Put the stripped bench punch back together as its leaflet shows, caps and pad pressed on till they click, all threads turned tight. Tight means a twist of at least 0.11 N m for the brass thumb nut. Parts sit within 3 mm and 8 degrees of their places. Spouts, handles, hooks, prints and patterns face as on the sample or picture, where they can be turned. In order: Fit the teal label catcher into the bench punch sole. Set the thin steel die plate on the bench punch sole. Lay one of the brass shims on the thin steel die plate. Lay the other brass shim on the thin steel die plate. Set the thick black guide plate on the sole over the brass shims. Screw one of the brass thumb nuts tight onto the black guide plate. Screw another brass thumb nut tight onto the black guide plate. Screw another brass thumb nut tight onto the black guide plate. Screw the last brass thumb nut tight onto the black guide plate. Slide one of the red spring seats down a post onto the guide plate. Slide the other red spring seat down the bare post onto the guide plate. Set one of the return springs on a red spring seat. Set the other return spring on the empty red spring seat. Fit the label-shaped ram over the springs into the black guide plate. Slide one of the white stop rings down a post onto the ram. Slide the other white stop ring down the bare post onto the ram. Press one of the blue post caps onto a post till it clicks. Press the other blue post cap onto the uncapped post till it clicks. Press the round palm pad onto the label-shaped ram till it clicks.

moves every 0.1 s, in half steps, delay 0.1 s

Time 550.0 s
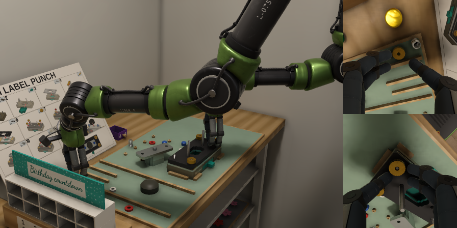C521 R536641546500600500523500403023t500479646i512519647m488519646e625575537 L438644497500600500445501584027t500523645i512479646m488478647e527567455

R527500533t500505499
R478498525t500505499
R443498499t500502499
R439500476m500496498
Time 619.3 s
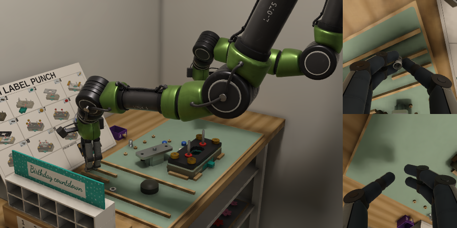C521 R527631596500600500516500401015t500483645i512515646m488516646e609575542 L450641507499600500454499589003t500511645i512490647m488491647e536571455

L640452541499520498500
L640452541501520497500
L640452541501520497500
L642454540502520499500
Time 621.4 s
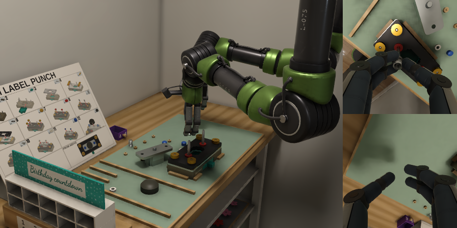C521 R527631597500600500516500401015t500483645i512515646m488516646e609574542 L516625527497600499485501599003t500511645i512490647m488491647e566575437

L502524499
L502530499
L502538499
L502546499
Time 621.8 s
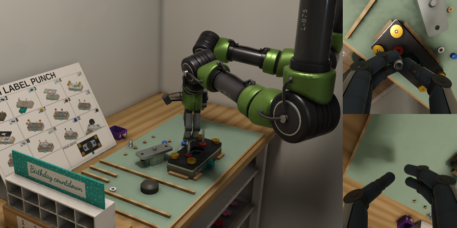C521 R527631597500600500516500401015t500483645i512515646m488516646e609574542 L516629527497600499485501599003t500511646i512491647m488491646e567575437

L502548499
L502540499
L502530499
hold
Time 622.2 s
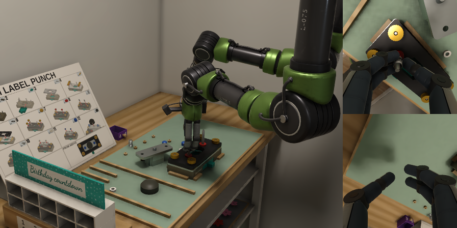C521 R527631597500600500516500401015t500483645i512515646m488516646e609574542 L516637527497600499485501599003t500511646i512491647m488491646e567575437

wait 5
L499500498t500495498m500502499
hold
hold
hold
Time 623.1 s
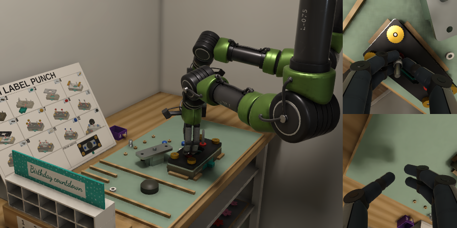C521 R527631597500600500516500401015t500483645i512515646m488516646e609574542 L516639527497600499485501599003t500511646i512491647m488491647e567575437

Lt500498499i500503499m500502500
Lt500501500i500501500m500501500
Lt500502500i500498500m500499500
Lt500503500i500497500m500497500
L502500499t500504500i500496500m500496500
Lt500507500i500492500m500492500
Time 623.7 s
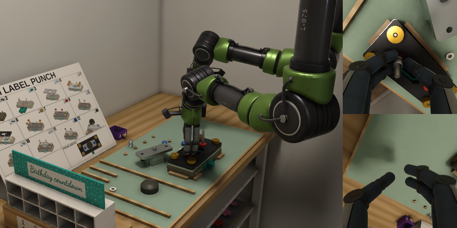C521 R527631597500600500516500401015t500483645i512515646m488516646e609574542 L516639527497600499485501599008t500514646i512488647m488488647e566575437

Lt500505500
hold
hold
hold
hold
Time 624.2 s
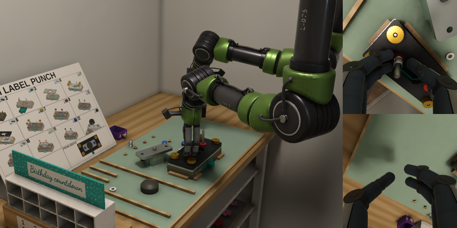C521 R527631597500600500516500401015t500483645i512515646m488516646e609574542 L516640527497600499485501599021t500520646i512481647m488481647e567575437

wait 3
R490500492500494500500 L502484499
R476502484500488500500 L498468497
R455504471500478500500 L484450489
R436508460500468500500 L461442479
R414510447500458500500 L428454462499500498500
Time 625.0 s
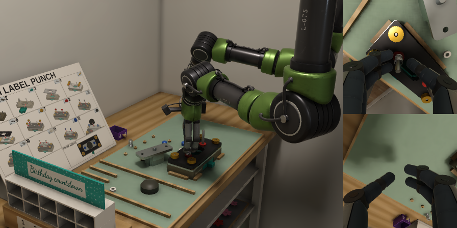C521 R524631595500600500522500402015t500483645i512515646m488516646e607574543 L515635526497600499486501599021t500520646i512481647m488481647e567575437

R396514437500450500500 L397472446
R385514430501446502500 L377486437501500497500
R378516427501444502500 L370490432501500497500
R377514425501442502500 L370490432501500497500
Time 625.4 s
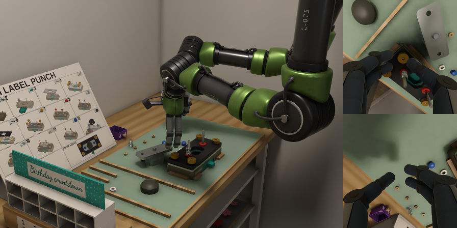C521 R507634585500600500547500412015t500483645i512515646m488516646e598572544 L500630519498600499486501599021t500520646i512481647m488481647e565575441

R377514425498442501500 L374492431
R381514427498442501500 L387492438
R385512430499444503500 L405494448500500500500
R399510438499452503500 L437506466
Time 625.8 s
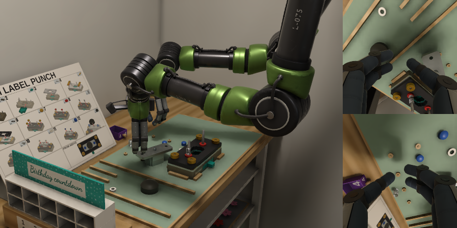C521 R486637572501600500574499433015t500483645i512515646m488516646e583567544 L478628507500600500486500599021t500520646i512481647m488481647e556575447

R418510449499460503500 L467516480500500500500
R448516468499474503500 L490518492
R473522483
R494520494
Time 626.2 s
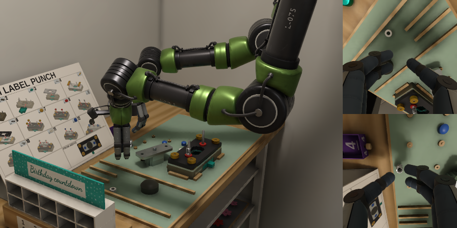C521 R470639563500600500588500453015t500483645i512515646m488516646e569560544 L469630503500600500486500599021t500520646i512481647m488481647e551574448

R502510499500498500500
R503502501
L503498501
hold
